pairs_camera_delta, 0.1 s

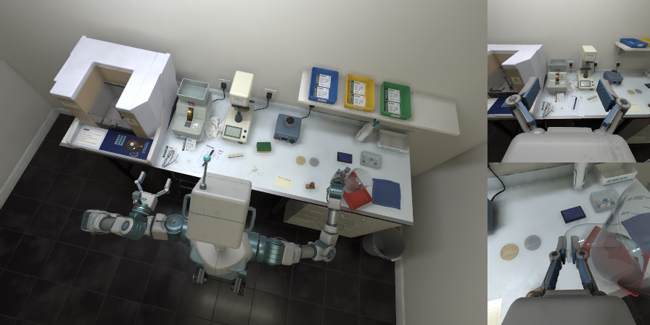R 562 58 1443, 40 -43 81, 87 45 -19, 8. L -351 55 1001, 24 -86 46, 97 25 -2, 96. Base. Camera 1496, 5 -39 -92

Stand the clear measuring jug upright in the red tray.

R: position x=+40 y=+12 z=+8 rotation rx=-0.7 ry=+2.4 rz=+4.9 grip=-8 | L: position x=+0 y=+0 z=+0 rotation rx=+0.0 ry=+0.1 rz=-0.1
